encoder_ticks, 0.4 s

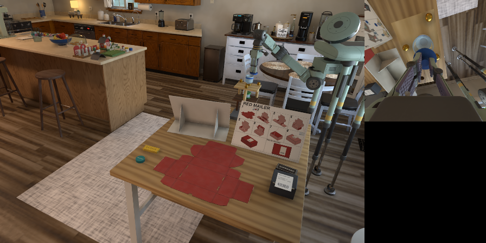R joints 26 122 -75 64 -64 116 -90, 746 117 395, -1 1 -100, -66 -75 0, 16. Torso joints 616. Base. Camera 1262 1922 927, 0 -88 -48, -100 -1 2
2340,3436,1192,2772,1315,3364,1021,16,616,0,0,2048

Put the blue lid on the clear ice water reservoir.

2333,3424,1169,2743,1289,3350,980,9,616,0,0,2048
